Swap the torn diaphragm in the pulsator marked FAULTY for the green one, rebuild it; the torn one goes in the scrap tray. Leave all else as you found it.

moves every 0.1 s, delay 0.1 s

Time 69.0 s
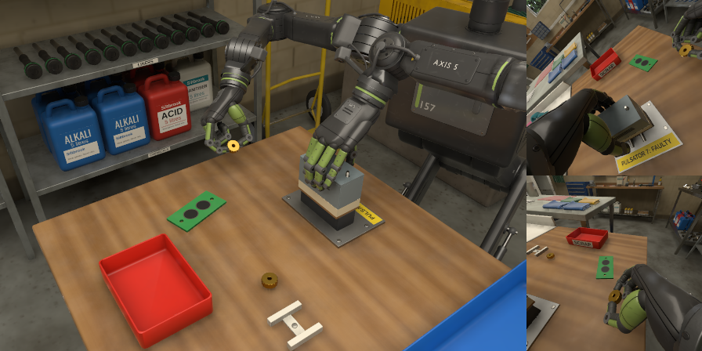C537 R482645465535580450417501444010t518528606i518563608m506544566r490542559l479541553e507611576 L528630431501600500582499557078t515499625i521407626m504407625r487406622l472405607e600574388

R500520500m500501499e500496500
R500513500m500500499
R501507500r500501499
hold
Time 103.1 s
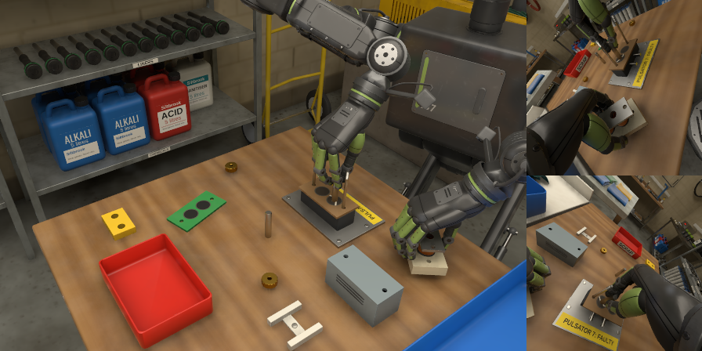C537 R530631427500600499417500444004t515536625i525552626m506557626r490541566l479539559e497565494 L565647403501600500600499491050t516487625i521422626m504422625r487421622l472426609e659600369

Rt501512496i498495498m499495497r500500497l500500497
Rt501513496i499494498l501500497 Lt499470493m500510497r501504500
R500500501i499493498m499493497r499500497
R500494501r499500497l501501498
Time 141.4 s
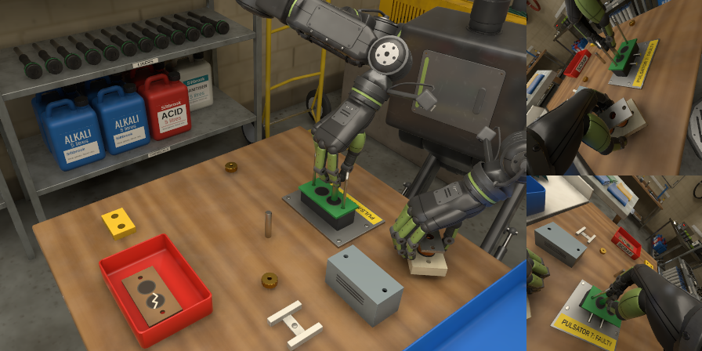C537 R530631427499600501417500444003t516536624i523553625m506555626r490543556l478542551e497567492 L565647403501600500600499491050t514487624i521422625m504422625r487421622l472426609e659600369

R500503501
Lt501470494
hold
hold
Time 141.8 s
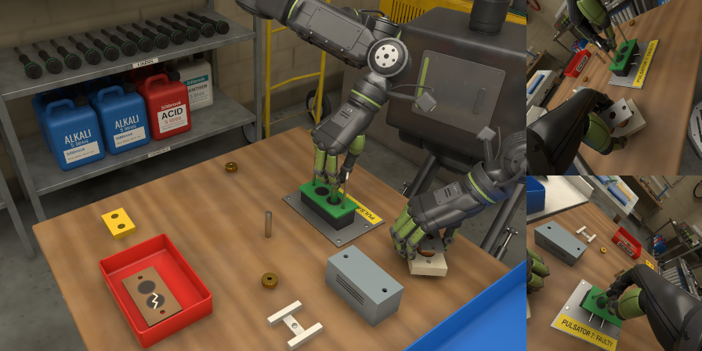C537 R530631427499600501417500444003t516536624i523554625m506555626r490543556l478542551e497567492 L565647403501600500600499491050t514487624i521422625m504422625r487421622l472426609e659600369

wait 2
Rt499505498i500498499m500496498
R500502500t500499500i500499500m500499500
Rt500498500i500502500m500502500
Rt500496500i500505500m500505500
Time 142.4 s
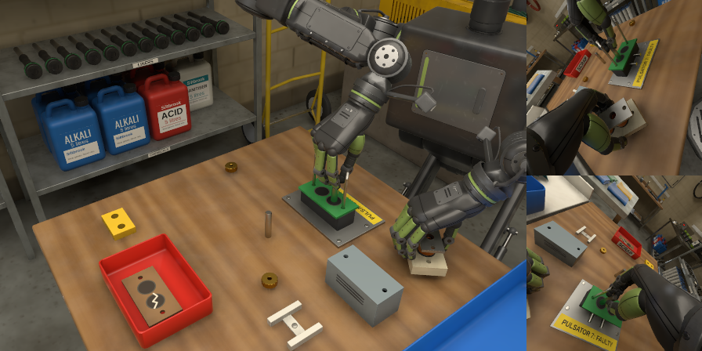C537 R530631427499600501417500444005t516534624i523554625m506555626r490543556l478542551e497568492 L565647403501600500600499491050t514487624i521422625m504422625r487421622l472426609e659600369

Rt500490500i501514500m500514500r500499502l500499501
Rt500486500i500518500m500518499r500496503l501497503
R500500501t500491500i500513500m500512499r500499505l500499504
R500499501t499497500i500506500m500505500r500499504l500499503
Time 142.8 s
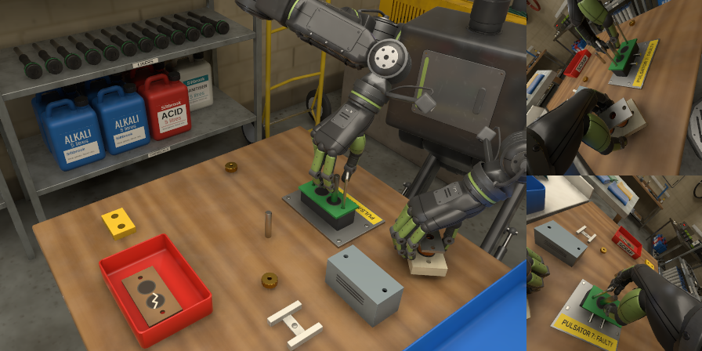C537 R530632427499600501417500444034t516522624i524571625m506572625r490540559l478540553e497568492 L565647403501600500600499491050t514487624i521422625m504422625r487421622l472426609e659600369

R500498501r499501505l500501504
R500497501r500499505l501499505
R501492501m500499500r500499504
R500486500r500500502
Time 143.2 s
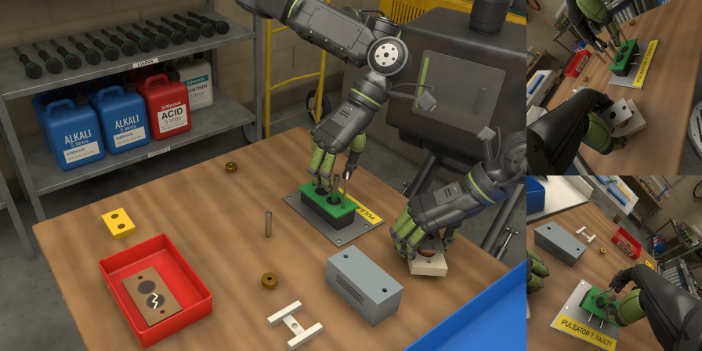C537 R530630427499600501417500444034t515522624i524572625m506572625r490540565l479539559e497567493 L565647403501600500600499491050t514487624i521422625m504422625r487421622l472426609e659600369

R498480500r500500501
R494477498
R481482494
R468491489499500500500
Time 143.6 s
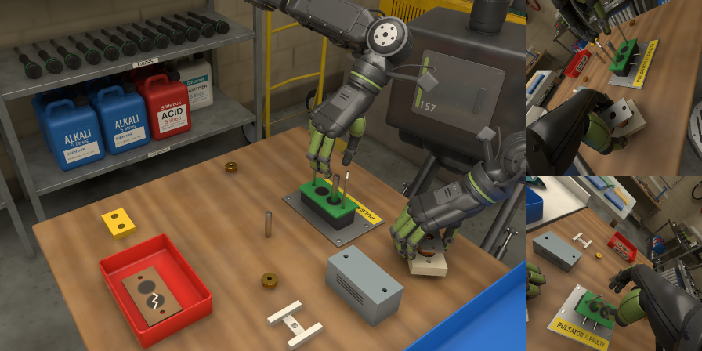C537 R526621425499600501417500444034t515522624i524572625m506571625r490540566l479539559e497565496 L565647403501600500600499491050t514487624i521422625m504422625r487421622l472426609e659600369

R459501486
R456509484499500499500e490513510
R458516485
R463521487
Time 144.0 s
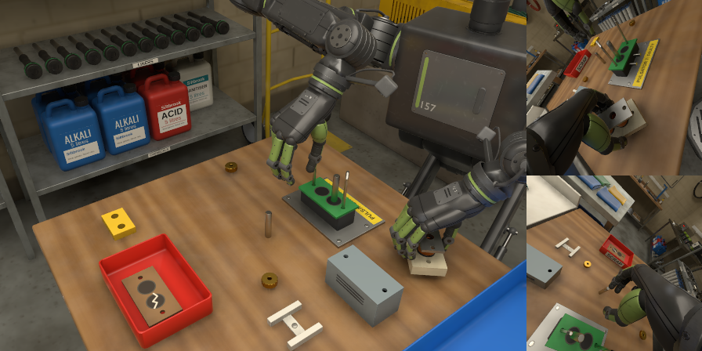C537 R508624418500600501417501444034t515522624i524572625m506571625r490540566l479539559e492570500 L565647403501600500600499491050t514487624i521422625m504422625r487421622l472426609e659600369

R472526491499500500500
R482527494 Lt502470494
R492521497
R498514500
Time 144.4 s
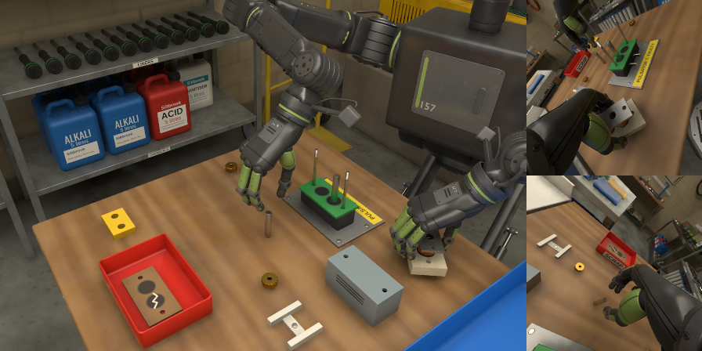C537 R499634415501600500417501444034t515522624i524572625m506571625r490540566l479539559e490577500 L565647403501600500600499491050t515487624i521422625m504422625r487422622l472426609e659600369

R500508501
hold
hold
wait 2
R503506500t500505500i500496500m500495500
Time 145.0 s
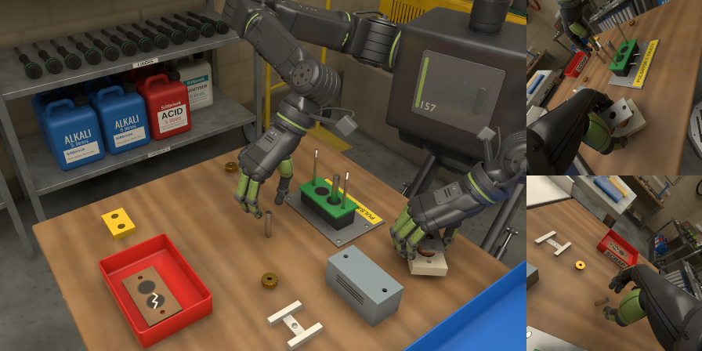C537 R499636415501600500417500444034t515522624i524572625m506571625r490540566l479539559e489578500 L565647403501600500600499491050t515487624i521422625m504422625r487422622l472426609e659600369

R504513500
R503517500t500505500i500496500m500495500
R501515501t500504500i500496500m500495500
R501510501t500504500i500496500m500495500
